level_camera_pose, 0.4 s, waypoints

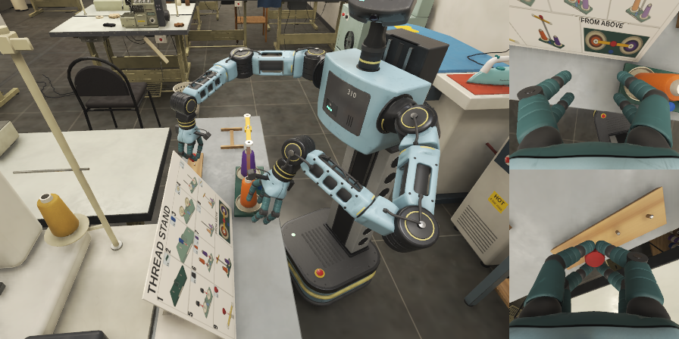R -233 684 869, 0 100 0, -41 0 -91, 0, tips 19 -6 130, 19 9 130, -19 11 131, -19 -9 130. L 14 623 548, -44 89 -9, -21 -1 98, 61, tips 19 39 131, 19 -39 131, -19 -39 131, -19 39 131. Base. Camera 754, 0 66 76, 100 -1 0
R442671467500600500459500409000t500500500i500500500m500500500r500500500 L504656387456589491479499598061t500500500i500500500m500500500r500500500 B500500500

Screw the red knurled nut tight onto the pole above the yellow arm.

R447654457500600500511500401000t500508496i500488494m500486494r500514493 L504656387456589491479499598062i500499500
